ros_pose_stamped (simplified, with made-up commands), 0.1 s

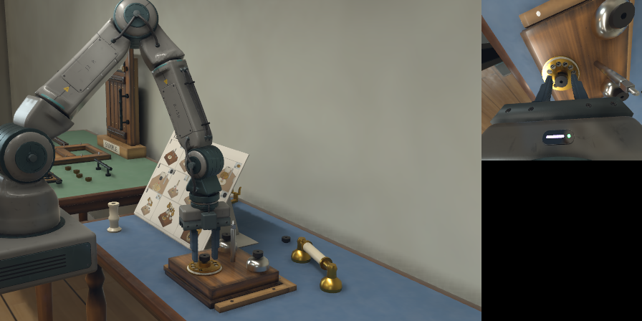R 420 -158 79, 1 -1 -100, 96 -28 1, 37. Base. Camera -276 -1235 606, 58 78 -23, 81 -59 2
pose: {position: {x: 0.4195, y: -0.1581, z: 0.0794}, orientation: {x: 0.801, y: 0.598, z: 0.002, w: 0.005}}
gripper: {position: 0.0367}
base: {forward: 0.0000, left: 0.0000, turn_left: 0.000}

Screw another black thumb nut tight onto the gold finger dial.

pose: {position: {x: 0.4196, y: -0.1581, z: 0.0793}, orientation: {x: 0.623, y: 0.783, z: 0.004, w: 0.005}}
